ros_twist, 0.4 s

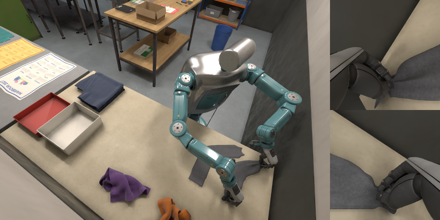R 739 -187 815, 3 1 -100, 95 31 3, 0, tips 15 41 123, 21 56 125, 3 56 124. L 647 95 814, 3 0 -100, -95 -30 -3, 0, tips 16 -43 122, 21 -56 124, 3 -53 123. Base. Camera 752 -605 1684, -57 24 -79, 30 95 7

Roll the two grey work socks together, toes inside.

right_twist: {linear: {x: -0.001, y: 0.001, z: 0.035}, angular: {x: 0.00, y: 0.00, z: 0.00}}
right_gripper: {position: 0.000}
right_thumb: {thumb_x: 0.000, thumb_y: 0.003, thumb_z: -0.004}
right_index: {index_x: 0.000, index_y: 0.000, index_z: 0.000}
right_middle: {middle_x: 0.000, middle_y: 0.000, middle_z: 0.000}
left_twist: {linear: {x: -0.002, y: 0.001, z: 0.035}, angular: {x: 0.00, y: 0.00, z: 0.00}}
left_gripper: {position: 0.000}
left_thumb: {thumb_x: 0.001, thumb_y: -0.005, thumb_z: -0.001}
left_index: {index_x: -0.002, index_y: 0.007, index_z: -0.003}
left_middle: {middle_x: 0.000, middle_y: 0.003, middle_z: 0.000}
cmd_vel: {linear: {x: 0.000, y: 0.000}, angular: {z: 0.000}}
